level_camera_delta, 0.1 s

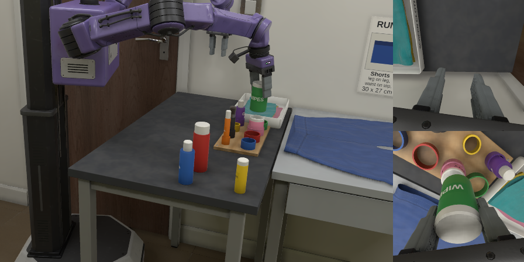R 238 357 1402, 18 98 10, -45 -1 89, 55. L 108 305 1787, 0 100 0, -89 0 45, 40. Base. Camera 517, 2 34 94, 100 -7 0

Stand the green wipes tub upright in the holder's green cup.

R514507546500500499497 L500500500 B500500500
